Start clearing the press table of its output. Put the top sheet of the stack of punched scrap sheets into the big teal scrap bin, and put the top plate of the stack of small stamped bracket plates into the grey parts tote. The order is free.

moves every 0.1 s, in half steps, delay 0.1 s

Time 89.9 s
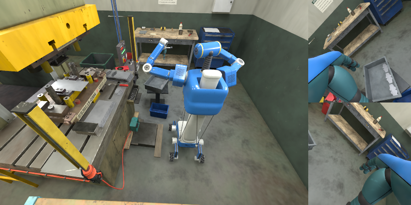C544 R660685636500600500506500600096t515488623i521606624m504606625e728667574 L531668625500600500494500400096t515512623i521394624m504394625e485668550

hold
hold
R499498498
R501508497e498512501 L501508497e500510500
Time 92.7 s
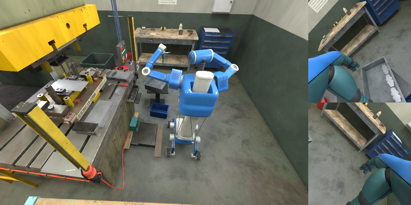C544 R660704644500600500511500599096t515488623i521606624m504606625e725687580 L531687639500600500489500401096t515512623i521394624m504394625e482688567

hold
hold
hold
hold
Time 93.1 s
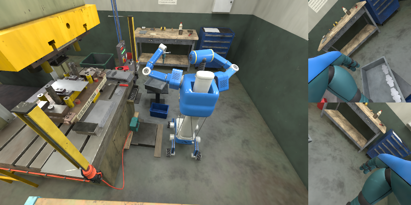C544 R660705645500600500511500599096t515488623i521606624m504606625e724687581 L530688640500600500489500401096t515512623i521394624m504394625e482688567

hold
hold
hold
Lt500502500i500497499m500499500
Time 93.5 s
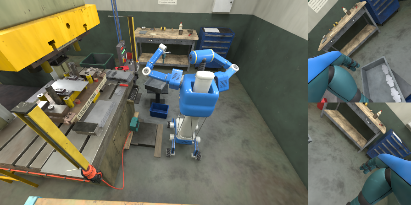C544 R660705645500600500511500599096t515488623i521606624m504606625e724687581 L530688640500600500489500401096t515512623i521394624m504394625e482688567

Lt500509496i500489495m500493497
Lt500517491i500482489m500487492
Lt501520487i500480485m500480485
Lt504516487i500485488m500486488
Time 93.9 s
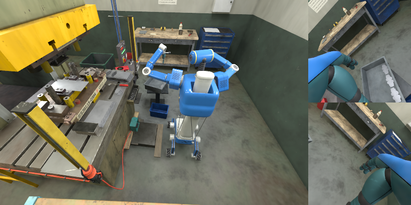C544 R660705645500600500511500599096t515488623i521606624m504606625e725687581 L530688640500600500489500401096t515524618i521383619m504385620e482688567

Lt500509491i500491491m500490492
Lt501504495i500496495m500494495
Lt498501498m500496497
L500498496
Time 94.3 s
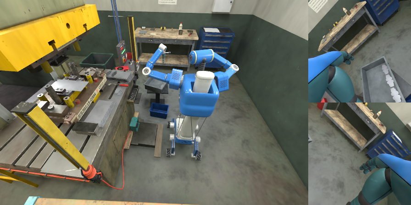C544 R660705645500600500511500599096t515488623i521606624m504606625e725687581 L530688640500600500489500401096t517536607i521370608m504371609e482688567

L475504475503490501500
L446514446505476504500e477532444
Re499502503 L424522425508466505500e477552427
L418524419508464505500e480556421
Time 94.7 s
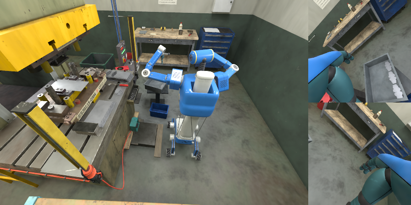C544 R660705645500600500511500599096t515488623i521606624m504606625e725687581 L524690634499600502499502400096t516536606i521370607m504370608e479691561

L416524420508462505500e483544410
L417524422506462506500e486536403
L417522422506462506500e491530400
L420522422506464506500e496528397
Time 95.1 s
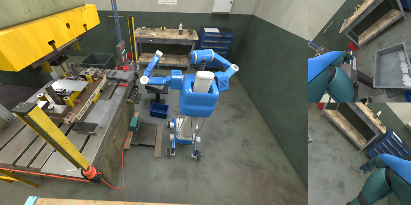C544 R660705645500600500511500599096t515488623i521606624m504606625e724688581 L507695620495600507523508403096t516536606i521370607m504370608e476701545

L420522422506464506500e501522390
L418522423506464506500e507516385
L417522422506464506500e516514387
L419522421507464507500e523522395
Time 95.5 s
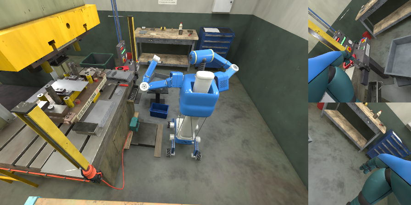C544 R660705645500600500511500599096t515488623i521606624m504606625e724688581 L491700606490599510545514412096t516536606i521370607m504370608e476707524

L419522421509462506500e530524400
L418524423508462505500e534530409
L419522425508464505500
L418524423506464506500
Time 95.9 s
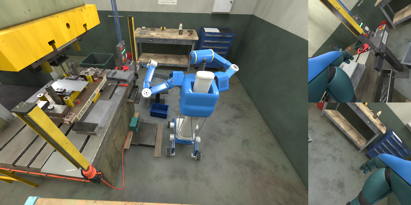C544 R660705645500600500511500599096t515488623i521606624m504606625e724688581 L474705591484598512565520426096t516536606i521370607m504370608e481712504

L418524423506464506500
L419524425506464506500
L418524426509464506500e542546465
L417524429509464506500e539544472
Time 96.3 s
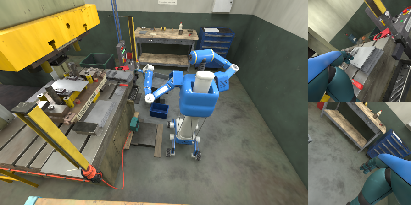C544 R660705645500600500511500599096t515488623i521606624m504606625e724688581 L456711575477597512581526448096t516536606i521370607m504370608e491722491

L414526435506466506500
L413528438502468503500
L409530443501472502500
L407530444501474502500
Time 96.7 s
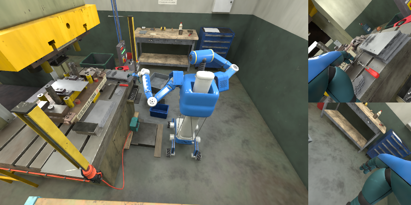C544 R660705645500600500511500599096t515488623i521606624m504606625e724688581 L440716565473596510589529465096t516536606i521370607m504370608e496726488

L404530451501476502500
L403530452501476502500
L402532454500476500500
L405530455498476501500e487492510
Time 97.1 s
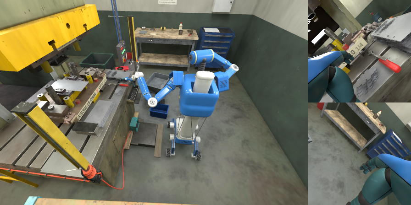C544 R660705645500600500511500599096t515488623i521606624m504606625e724688581 L421722555472596506594529480096t516536606i521370607m504370608e497728488

L432520469499484503500
L469506484499492503500
hold
hold
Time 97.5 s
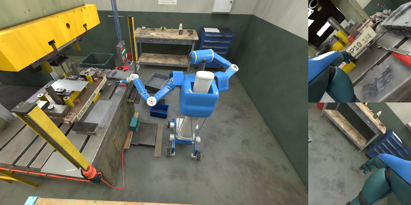C544 R660705645500600500511500599096t515488623i521606624m504606625e724688581 L410726550471596503595529489096t516536606i521370607m504370608e495727489

hold
L502498499
hold
L502496499
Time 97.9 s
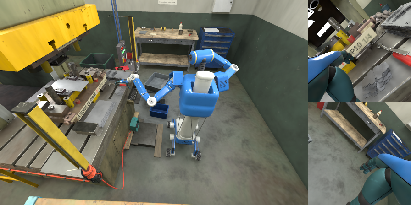C544 R660705645500600500511500599096t515488623i521606624m504606625e724688581 L410726550471596503595529489096t516536606i521370607m504370608e495727489

hold
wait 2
L496530509503502512500
L493564523506506525500
L492588533505508532500
